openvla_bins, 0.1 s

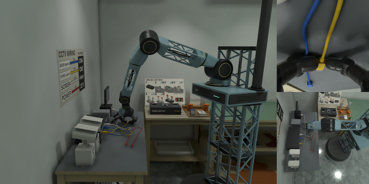R -87 246 1725, 4 76 65, -97 -14 22, 11, tips 0 -20 157, 30 123 158, 0 14 160, -30 124 158. Camera 611, 1 -98 -21

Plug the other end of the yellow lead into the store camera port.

128 128 128 128 128 128 0 128 130 127 128 127 129 128 126 126 128 127 129
